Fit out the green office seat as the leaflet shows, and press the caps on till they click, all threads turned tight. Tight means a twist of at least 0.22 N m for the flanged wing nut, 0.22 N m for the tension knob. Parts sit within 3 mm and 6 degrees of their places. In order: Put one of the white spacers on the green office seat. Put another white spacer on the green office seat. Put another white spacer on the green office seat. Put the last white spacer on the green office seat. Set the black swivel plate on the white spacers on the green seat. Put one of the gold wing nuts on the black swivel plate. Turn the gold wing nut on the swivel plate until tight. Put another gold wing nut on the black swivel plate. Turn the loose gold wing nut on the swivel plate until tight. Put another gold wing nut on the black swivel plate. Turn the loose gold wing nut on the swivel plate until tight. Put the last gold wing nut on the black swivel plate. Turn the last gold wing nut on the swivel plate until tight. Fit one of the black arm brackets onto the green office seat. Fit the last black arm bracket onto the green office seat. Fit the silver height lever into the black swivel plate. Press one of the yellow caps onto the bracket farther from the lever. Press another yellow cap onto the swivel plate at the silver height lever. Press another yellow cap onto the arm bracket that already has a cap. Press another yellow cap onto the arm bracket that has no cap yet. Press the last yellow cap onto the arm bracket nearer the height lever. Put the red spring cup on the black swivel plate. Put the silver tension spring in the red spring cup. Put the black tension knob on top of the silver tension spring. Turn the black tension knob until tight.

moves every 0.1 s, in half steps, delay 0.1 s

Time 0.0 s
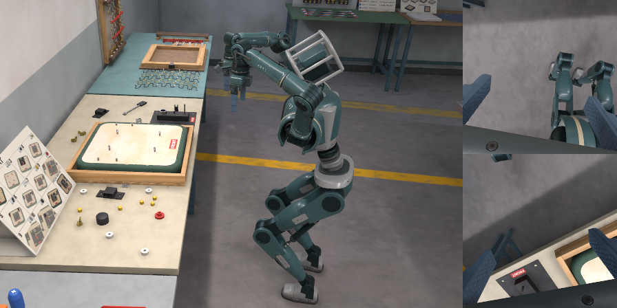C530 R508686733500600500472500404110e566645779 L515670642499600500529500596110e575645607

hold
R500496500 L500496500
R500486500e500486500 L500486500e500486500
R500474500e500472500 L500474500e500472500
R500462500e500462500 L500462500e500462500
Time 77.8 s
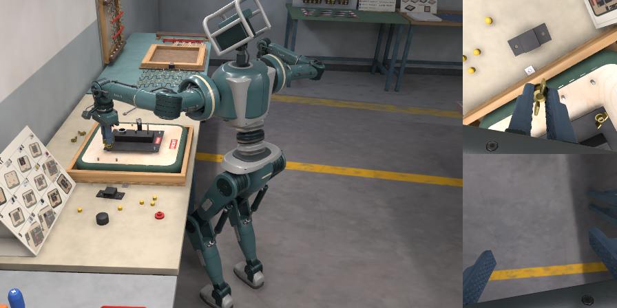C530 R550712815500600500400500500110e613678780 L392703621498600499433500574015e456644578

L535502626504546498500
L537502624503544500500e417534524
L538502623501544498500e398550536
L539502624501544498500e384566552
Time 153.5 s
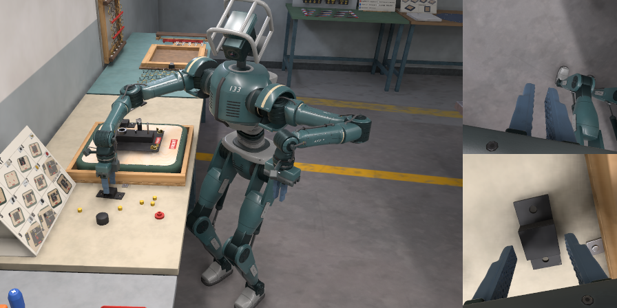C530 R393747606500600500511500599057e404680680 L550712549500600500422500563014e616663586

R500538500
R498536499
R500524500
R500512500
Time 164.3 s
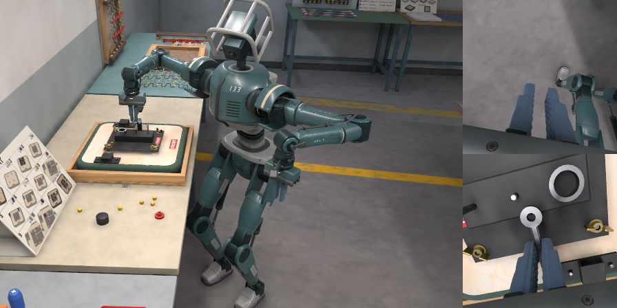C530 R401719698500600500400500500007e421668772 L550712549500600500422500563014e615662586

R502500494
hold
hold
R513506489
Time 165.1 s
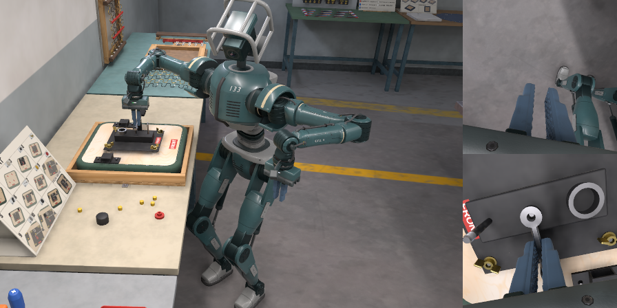C530 R405722694499600499400499499007e418668769 L550712549500600500422500563014e616662586

R500524500
R500520500
R500514500
hold
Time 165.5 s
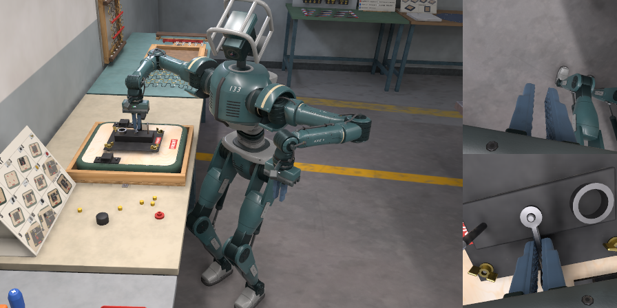C530 R405726694500600499400500499007e418668769 L550712549500600500422500563014e616662586

R500502500
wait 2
R500502500500500500510
R500502500500500500509
hold
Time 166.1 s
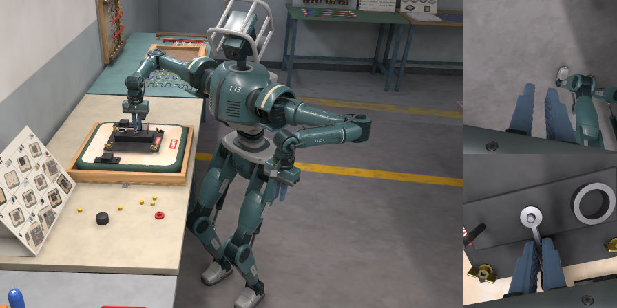C530 R405726694500600499400500499012e418668769 L550712549500600500422500563014e616662586

hold
R500488500
R500466500
R488452486500508500514
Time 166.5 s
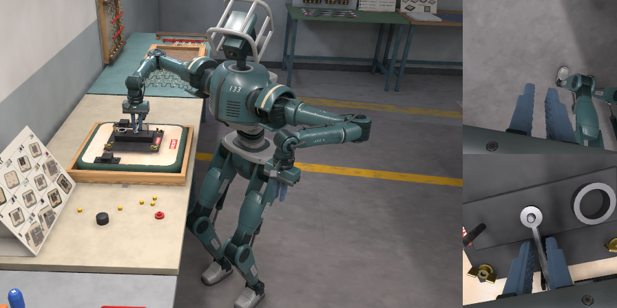C530 R405726694500600499400500499016e418668769 L550712549500600500422500563014e616662586

R467452460500522500500
R444466431501538498500
R428484412501552498500
R420496402502564501500e437490399 Le500502500
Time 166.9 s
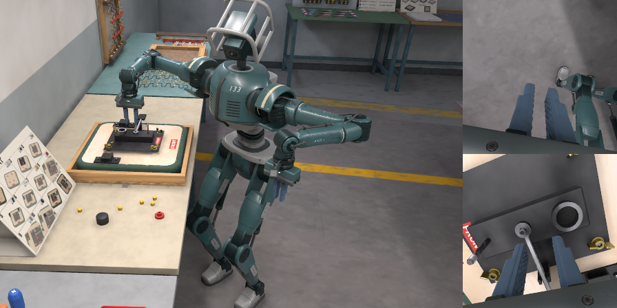C530 R398716686500600499401500515030e411667761 L550712549500600500422500563014e616662586

R418500398500572503500e446488393
R415500398499576502500e456492390
R417502399500580500500e465496387
R417502399502580501500e474494381
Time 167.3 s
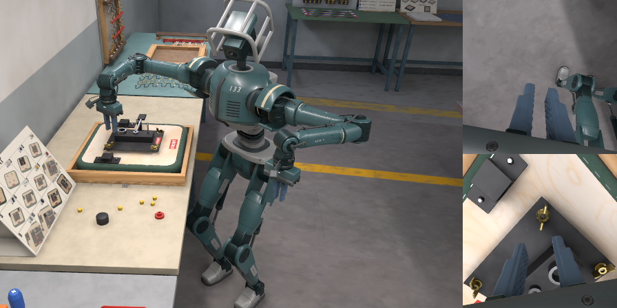C530 R381715665500600500421500561030e399666738 L550712549500600500422500563014e616663586

R415504398500578503500
R421514404500570503500
R430526416500560503500
R439536427500552503500
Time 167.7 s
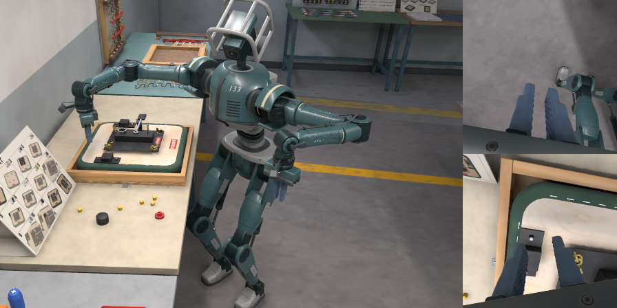C530 R364716643501600501466500594030e395665711 L550712549500600500422500563014e616662586

R456556449499542504500
R472570470499530504500
R485552490500516503500
R494520498
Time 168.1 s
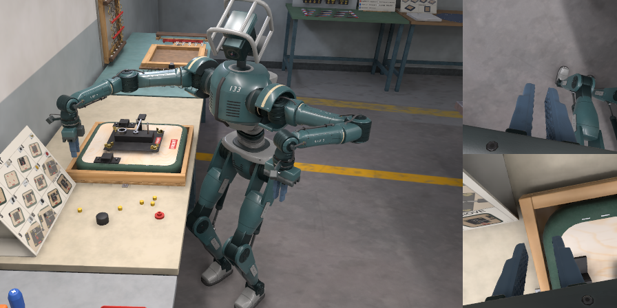C530 R355727631500600501497499600030e398670692 L550712549500600500422500563014e616662586

hold
hold
hold
hold
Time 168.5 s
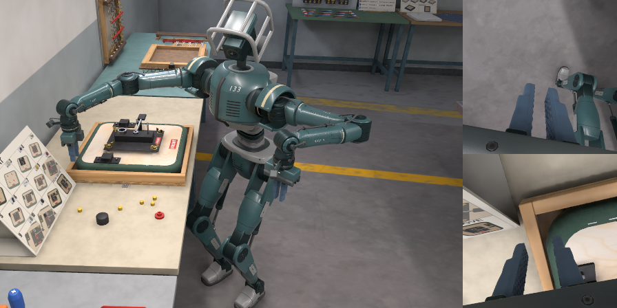C530 R354730631500600501499499600030e399671691 L550712549500600500422500563014e616662586

B500501500
B502505500
B505510500
B509516500
B511522500
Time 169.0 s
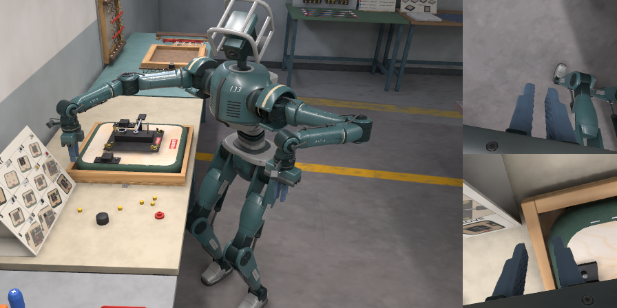C530 R355730629500600501499499600030e400671689 L550712547500600500422500563014e616662584

B513527500
B515530501
B517532501
B518534500
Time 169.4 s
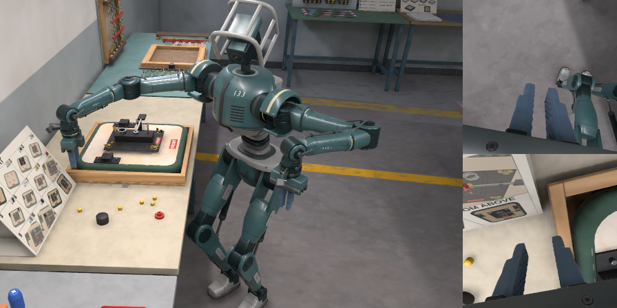C530 R359729615500600501499499600030e405671673 L555712534500600500422500563014e621662569

B518536500
B518537500
B518536500
B518534500
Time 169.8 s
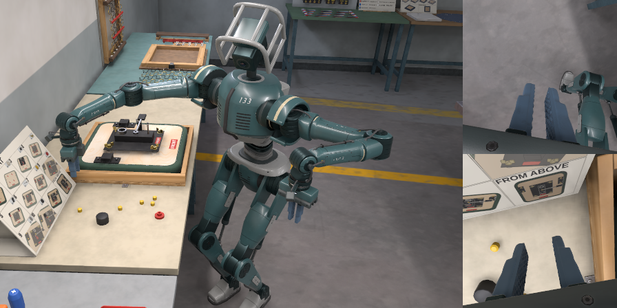C530 R364730601500600501499499600030e409671661 L560712519500600500422500563014e626662556

B516532500
B514529501
B512525501
B511520500
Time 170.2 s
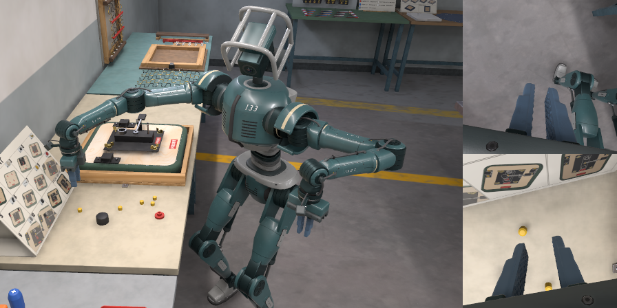C530 R369730586500600501499499600030e414671646 L565712504500600500422500563014e631662541

B508515500
B505510500
hold
hold
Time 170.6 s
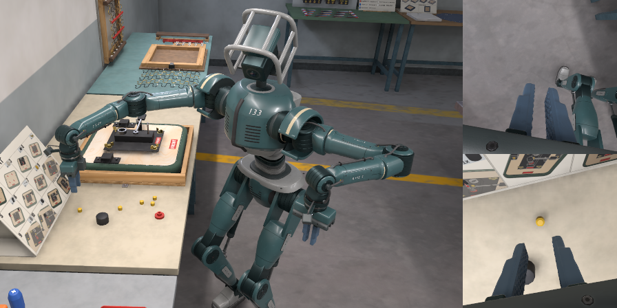C530 R371730578500600501499499600030e416671638 L567712497500600500422500563014e633662534

hold
hold
hold
R500538500
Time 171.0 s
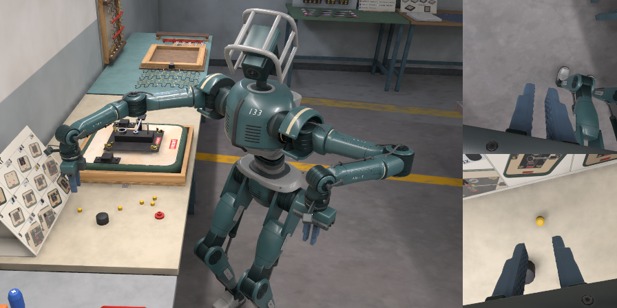C530 R371730578500600501499499600030e416671638 L567712497500600500422500563014e633662534

R499578502
R500598503498500499500
R500588500
R500554500
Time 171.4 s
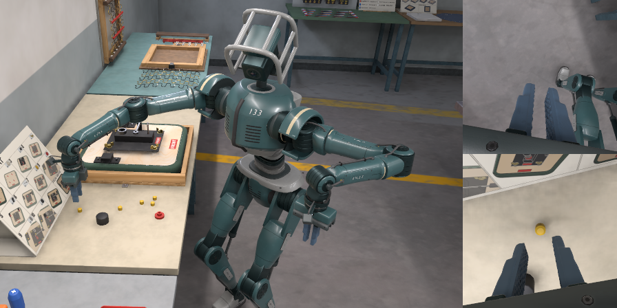C530 R371743578500600500499500600030e417677637 L567712497500600500422500563014e633662534

R500518500
R500500500499500502500
hold
hold
